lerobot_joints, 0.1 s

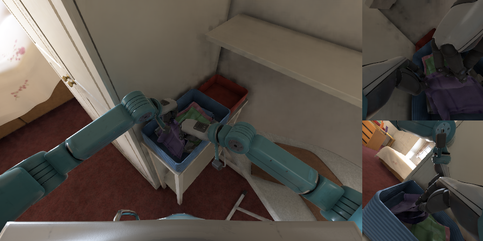R joints 22 30 -49 110 42 -37 -8, 411 -5 924, 22 35 -91, 49 77 41, 0, tips 10 41 124, 21 45 124, 1 51 127. L joints 38 22 -53 101 24 -67 28, 485 41 924, 4 -4 -100, -87 49 -6, 0, tips 17 -41 123, 21 -57 123, 2 -52 125. Torso joints 396. Base. Head 0 54. Camera 113 0 1443, 58 0 -81, 0 -100 0
{"right_j1.pos": 22.3, "right_j2.pos": 30.3, "right_j3.pos": -49.2, "right_j4.pos": 109.9, "right_j5.pos": 41.6, "right_j6.pos": -36.7, "right_j7.pos": -8.3, "right_grip.pos": 0, "right_thumb_x.pos": 9.5, "right_thumb_y.pos": 40.8, "right_thumb_z.pos": 124.3, "right_index_x.pos": 21.5, "right_index_y.pos": 44.7, "right_index_z.pos": 123.7, "right_middle_x.pos": 1.4, "right_middle_y.pos": 51.4, "right_middle_z.pos": 126.8, "left_j1.pos": 38.3, "left_j2.pos": 21.6, "left_j3.pos": -53.3, "left_j4.pos": 100.8, "left_j5.pos": 23.5, "left_j6.pos": -67.2, "left_j7.pos": 27.6, "left_grip.pos": 0, "left_thumb_x.pos": 16.7, "left_thumb_y.pos": -41.4, "left_thumb_z.pos": 122.7, "left_index_x.pos": 21.2, "left_index_y.pos": -56.5, "left_index_z.pos": 123.4, "left_middle_x.pos": 2.0, "left_middle_y.pos": -51.5, "left_middle_z.pos": 125.4, "t1.pos": 396.3, "forward.pos": 0.0, "left.pos": 0.0, "turn_left.pos": 0.0, "pan.pos": -0.1, "tilt.pos": 54.4}

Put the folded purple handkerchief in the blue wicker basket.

{"right_j1.pos": 23.0, "right_j2.pos": 31.3, "right_j3.pos": -48.7, "right_j4.pos": 107.8, "right_j5.pos": 43.4, "right_j6.pos": -34.9, "right_j7.pos": -9.1, "right_grip.pos": 1, "right_thumb_x.pos": 18.7, "right_thumb_y.pos": 73.0, "right_thumb_z.pos": 108.5, "right_index_x.pos": 18.1, "right_index_y.pos": 27.4, "right_index_z.pos": 114.0, "right_middle_x.pos": 5.2, "right_middle_y.pos": 36.9, "right_middle_z.pos": 119.2, "left_j1.pos": 39.5, "left_j2.pos": 18.7, "left_j3.pos": -53.7, "left_j4.pos": 96.1, "left_j5.pos": 22.9, "left_j6.pos": -65.2, "left_j7.pos": 26.9, "left_grip.pos": 0, "left_thumb_x.pos": 18.6, "left_thumb_y.pos": -66.1, "left_thumb_z.pos": 110.5, "left_index_x.pos": 20.1, "left_index_y.pos": -42.7, "left_index_z.pos": 117.3, "left_middle_x.pos": 4.5, "left_middle_y.pos": -40.9, "left_middle_z.pos": 119.7, "t1.pos": 396.3, "forward.pos": -0.2, "left.pos": -0.2, "turn_left.pos": 0.0, "pan.pos": -0.1, "tilt.pos": 54.4}
